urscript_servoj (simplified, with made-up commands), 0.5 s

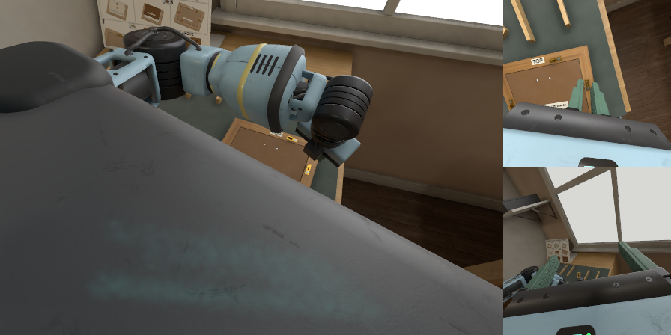R joints 75 41 -20 133 -116 69 33, 437 -133 519, 71 69 -11, 69 -72 -7, 110. L joints 84 25 -85 110 56 -95 -111, 442 76 100, 29 7 -95, -22 -96 -14, 14. Torso joints 498. Base. Head 32 59. Camera 97 36 556, 43 27 -86, 53 -85 0
right: servoj([1.3092, 0.7238, -0.3425, 2.3295, -2.0273, 1.2018, 0.5837])
right: rq_move(0)
left: servoj([1.4634, 0.4303, -1.4849, 1.9156, 0.9738, -1.6598, -1.9431])
left: rq_move(222)
set_torso([0.498])
set_base([0.000, 0.000, 0.0000])
set_head([0.5630, 1.0308])

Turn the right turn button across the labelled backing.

left: servoj([1.3661, 0.4318, -1.3437, 1.7348, 1.1923, -1.6663, -1.7260])
set_head([0.5624, 1.0293])
